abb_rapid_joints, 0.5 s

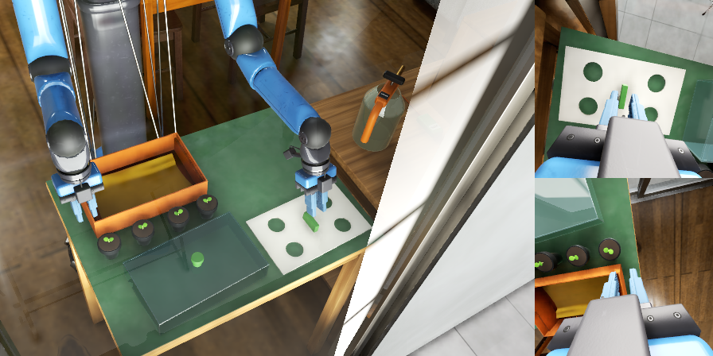R joints 4 11 100 1 -105 -9, 523 -244 143, 13 1 -99, 8 -100 0, 22. L joints 8 28 62 1 -71 -1, 671 298 82, 34 4 -94, 13 -99 1, 22. Torso joints 786. Base. Camera 1316 -313 1239, -52 36 -77, 43 89 12
T_ROB_R: MoveAbsJ [4.3,11.3,100.4,1.3,-104.5,-8.6], vmax, fine, tool0;
T_ROB_R: g_MoveTo 22.4;
T_ROB_L: MoveAbsJ [8.2,28.1,62.2,0.6,-70.5,-0.9], vmax, fine, tool0;
T_ROB_L: g_MoveTo 22.2;
Set_torso [786.0];
Set_base [0.0,0.0,0.0];

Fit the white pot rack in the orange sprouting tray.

T_ROB_R: MoveAbsJ [4.3,11.4,100.2,1.3,-104.5,-8.5], vmax, fine, tool0;
T_ROB_L: MoveAbsJ [7.9,28.2,56.2,0.2,-64.2,-0.6], vmax, fine, tool0;
T_ROB_L: g_MoveTo 40.2;
Set_base [0.0,-0.1,0.0];
